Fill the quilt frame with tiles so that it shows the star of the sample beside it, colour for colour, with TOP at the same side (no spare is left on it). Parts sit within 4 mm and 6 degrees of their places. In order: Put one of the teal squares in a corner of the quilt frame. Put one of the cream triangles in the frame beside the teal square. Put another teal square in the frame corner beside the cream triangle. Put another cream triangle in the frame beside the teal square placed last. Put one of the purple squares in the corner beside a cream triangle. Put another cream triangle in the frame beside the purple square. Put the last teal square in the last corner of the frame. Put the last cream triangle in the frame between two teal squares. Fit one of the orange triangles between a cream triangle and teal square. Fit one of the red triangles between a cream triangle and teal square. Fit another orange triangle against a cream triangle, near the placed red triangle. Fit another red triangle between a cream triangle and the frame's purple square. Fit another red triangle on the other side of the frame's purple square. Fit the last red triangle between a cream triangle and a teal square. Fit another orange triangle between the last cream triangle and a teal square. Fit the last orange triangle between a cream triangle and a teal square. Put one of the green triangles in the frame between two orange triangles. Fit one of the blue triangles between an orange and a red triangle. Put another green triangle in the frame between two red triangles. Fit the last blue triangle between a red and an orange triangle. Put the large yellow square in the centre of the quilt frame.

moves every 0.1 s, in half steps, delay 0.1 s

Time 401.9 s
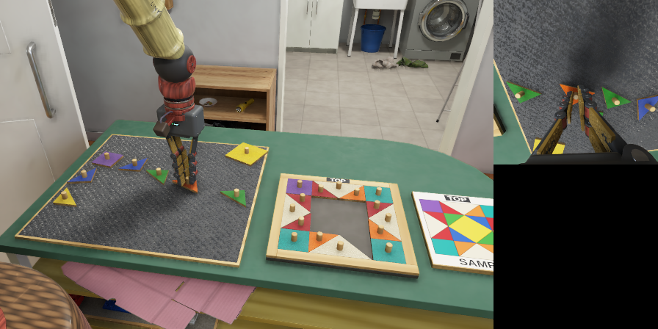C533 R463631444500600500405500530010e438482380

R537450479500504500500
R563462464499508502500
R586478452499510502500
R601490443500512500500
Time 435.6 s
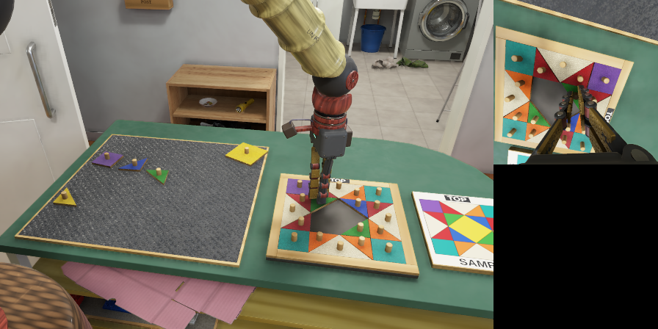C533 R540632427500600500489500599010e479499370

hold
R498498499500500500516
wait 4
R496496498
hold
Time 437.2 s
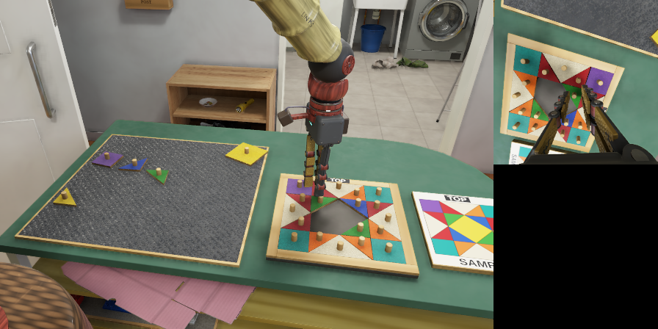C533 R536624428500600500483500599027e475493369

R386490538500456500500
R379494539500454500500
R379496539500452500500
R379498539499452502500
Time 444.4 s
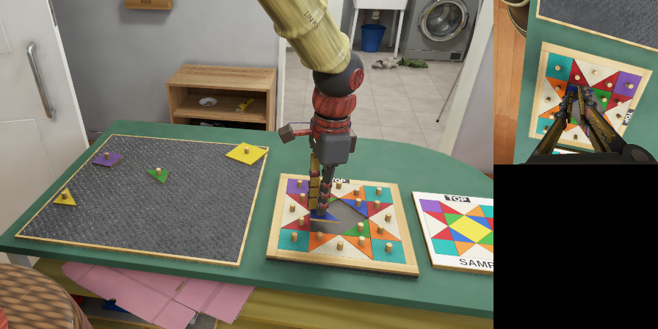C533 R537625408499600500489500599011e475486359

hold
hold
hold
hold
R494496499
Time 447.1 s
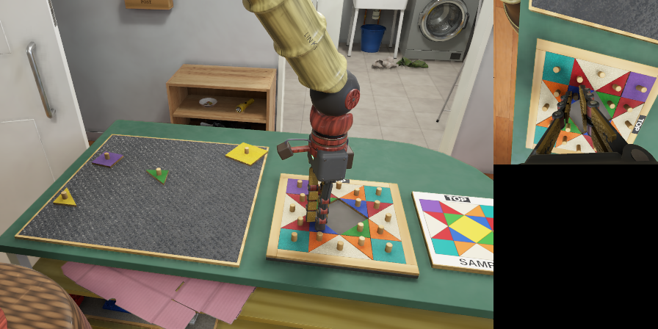C533 R536633407500600500490500599021e477490360

hold
R497496497
R497490497
R496476498
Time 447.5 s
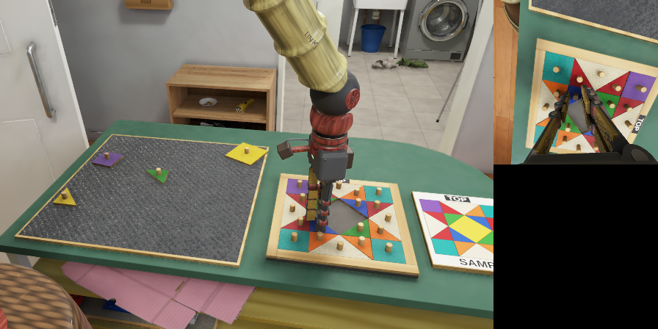C533 R536632407500600500490500599026e477490360

R493462506
R488456517500496500500
R479458539500490500500
R465468566500486500500
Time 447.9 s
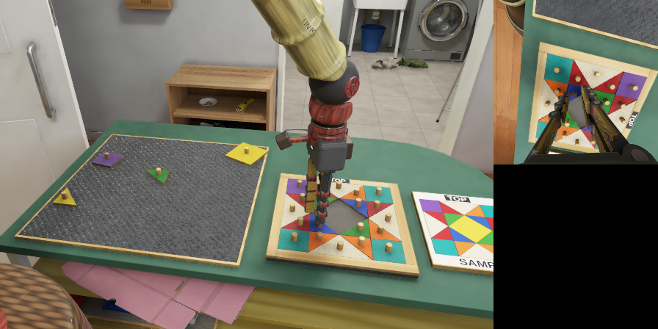C533 R535626408500600500489500599026e475486360

R450482592500480500500
R441492607500476500500
R439496613500476500500
R438496615502476501500
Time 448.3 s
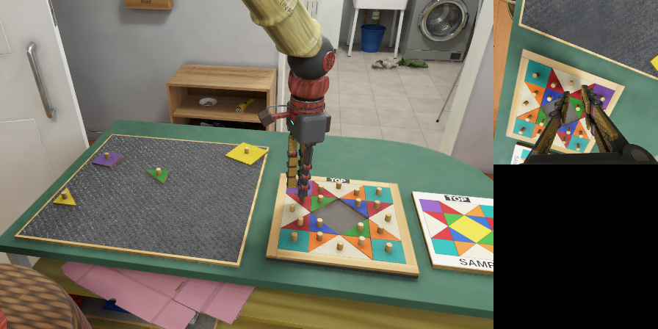C533 R526623426500600499475501597026e469487368

R438496615502474501500
R438496615502474501500
R436502614502474501500
R436510614503474499500
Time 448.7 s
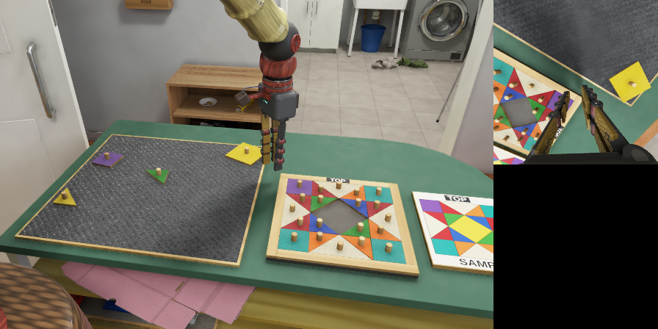C533 R513622451500600499458501591026e463494381

R440514609503476499500
R444512600502478501500
R459510576502484501500
R474506545502490501500
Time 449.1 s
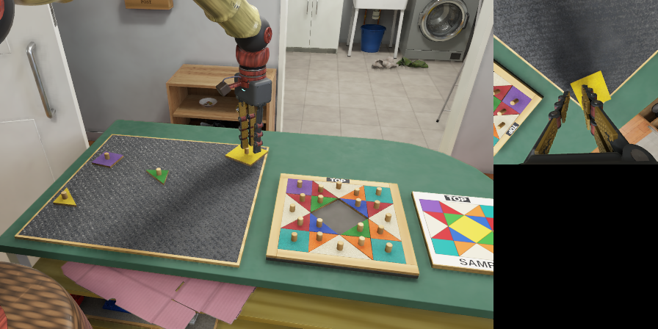C533 R501625475500600499443501582026e457505394

R488502519
R495496502503498499500
hold
R499496497
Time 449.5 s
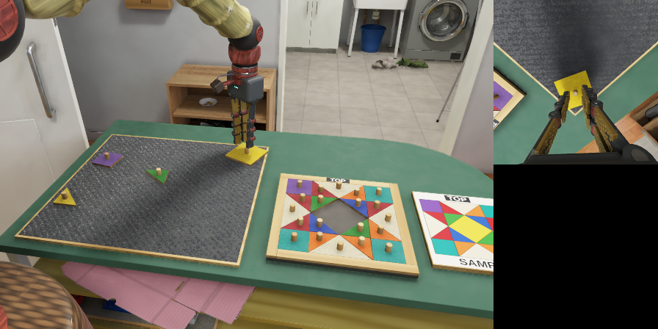C533 R497627481500600499439501579026e455509397

hold
hold
R500512500
R501524498
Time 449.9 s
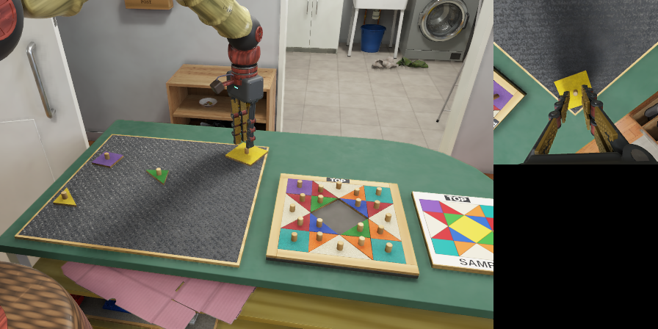C533 R497627481500600500439500579026e455509397

R501528498
R500518500502500501500
R499508497
hold
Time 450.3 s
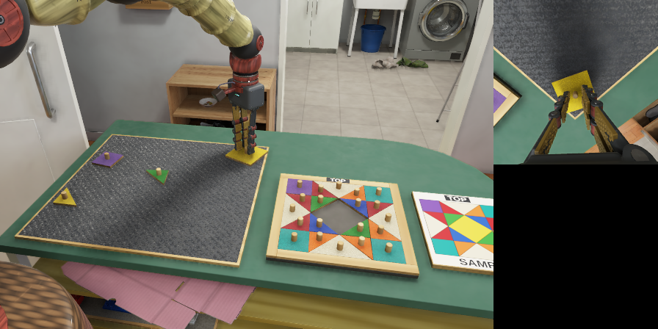C533 R498632482500600500439500579026e456513398

R497496497
hold
R496498498500500500483
R498496499
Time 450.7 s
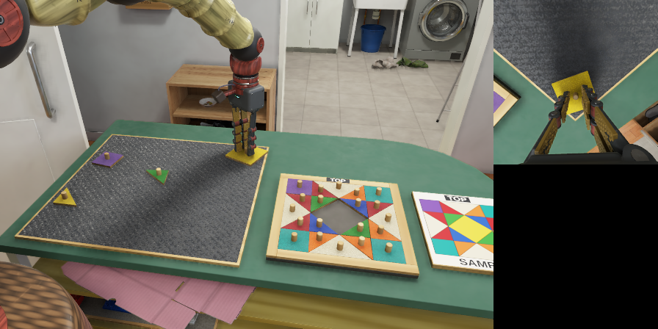C533 R498633481500600500439500579026e456513398

hold
hold
hold
hold
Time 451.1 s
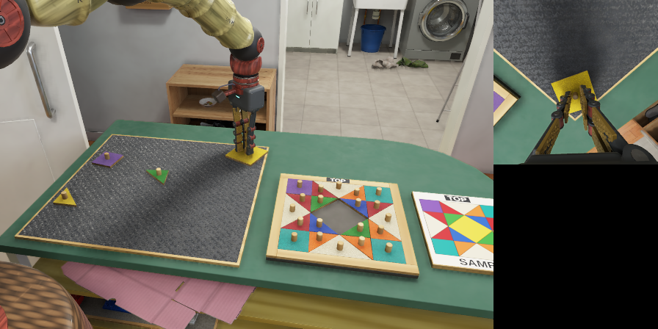C533 R498633481500600500439500579015e456513398

hold
hold
R497494497500500500497
R499480497
R500462496
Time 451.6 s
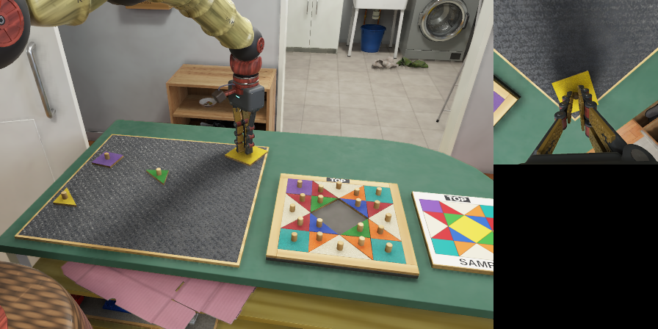C533 R498633481499600500439500579011e456513398

R507448488501502498500
R516446474500504500500
R535456450500508500500
R553470427500510500500
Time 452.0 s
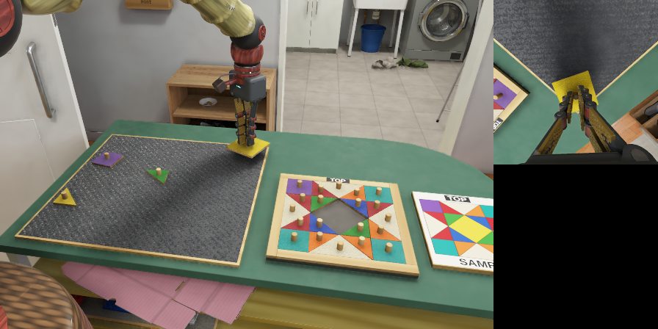C533 R499624479500600500440500580010e456506395

R568484407500512500500
R576490400500514500500
R578496394498516499500
R577496396498516499500
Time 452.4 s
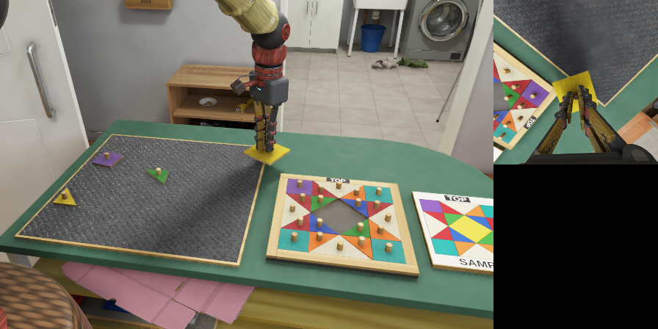C533 R513621461500600501447499585010e463498385

R575498395498516499500
R575498395498516499500
R576504393498516499500
R574510394498516499500
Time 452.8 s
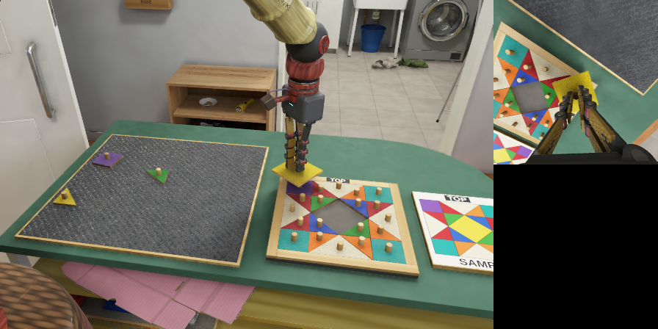C533 R530621440500600500457500590010e471493374

R570510404500514500500
R560508417500512500500
R540506441498508499500
R520502467
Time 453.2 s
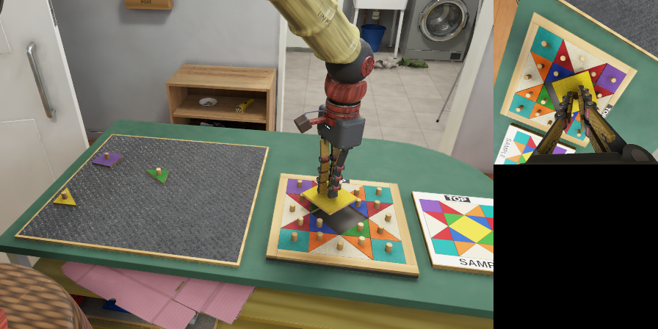C533 R545624419499600501467499594010e480493364

R505500489499502497500
hold
hold
hold
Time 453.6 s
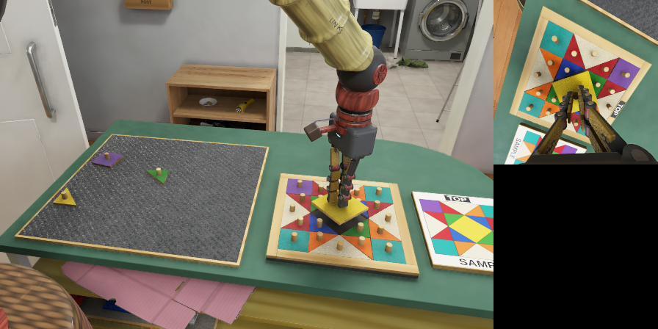C533 R548625415500600500469500595010e481494363

R499508497500498500500
R499518497
R499520497500498500500
R498512499
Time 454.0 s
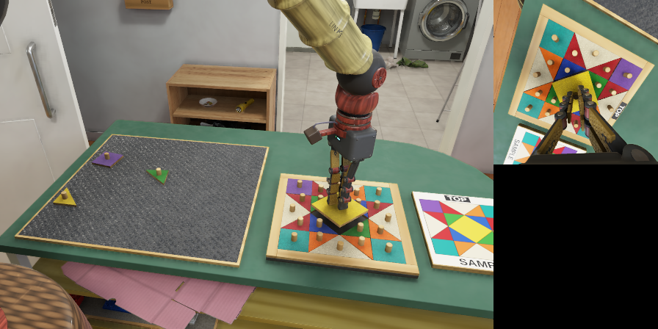C533 R548627415500600500468500595010e482495363

R497506497
hold
hold
hold
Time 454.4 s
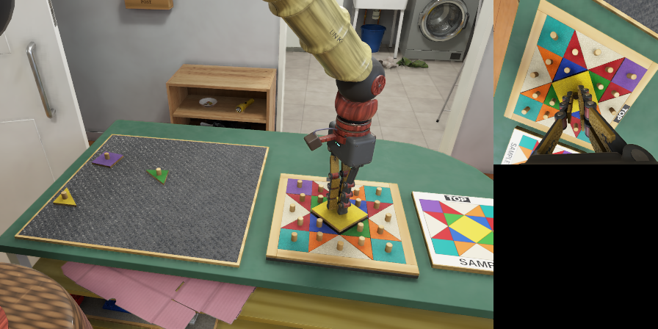C533 R548630415500600500468500595010e483496363

hold
R498498499
R498500499
R496504498
R496506498
